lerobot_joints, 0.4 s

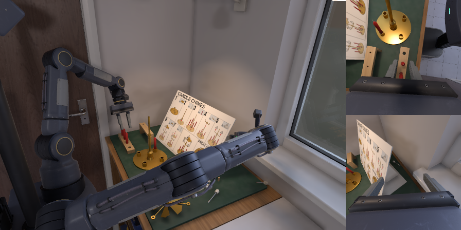R joints 8 60 27 37 9 60 -70, 747 -85 223, 38 75 -54, 89 -46 0, 110. L joints 36 15 3 97 5 70 -121, 386 374 133, 3 -43 -90, -100 -7 0, 32. Torso joints 498. Base. Camera 133 -667 717, 40 80 -44, 90 -44 2
{"right_j1.pos": 8.4, "right_j2.pos": 60.2, "right_j3.pos": 27.1, "right_j4.pos": 37.2, "right_j5.pos": 8.9, "right_j6.pos": 59.7, "right_j7.pos": -69.9, "right_grip.pos": 100, "left_j1.pos": 35.9, "left_j2.pos": 15.2, "left_j3.pos": 2.9, "left_j4.pos": 96.6, "left_j5.pos": 5.4, "left_j6.pos": 69.7, "left_j7.pos": -121.3, "left_grip.pos": 29, "t1.pos": 497.9, "forward.pos": 0.0, "left.pos": 0.0, "turn_left.pos": 0.0}

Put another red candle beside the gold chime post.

{"right_j1.pos": 8.4, "right_j2.pos": 60.2, "right_j3.pos": 27.1, "right_j4.pos": 37.2, "right_j5.pos": 8.9, "right_j6.pos": 59.7, "right_j7.pos": -69.9, "right_grip.pos": 100, "left_j1.pos": 36.7, "left_j2.pos": 17.3, "left_j3.pos": 2.6, "left_j4.pos": 98.2, "left_j5.pos": 5.5, "left_j6.pos": 66.0, "left_j7.pos": -122.7, "left_grip.pos": 29, "t1.pos": 497.9, "forward.pos": -0.1, "left.pos": -0.2, "turn_left.pos": 0.0}
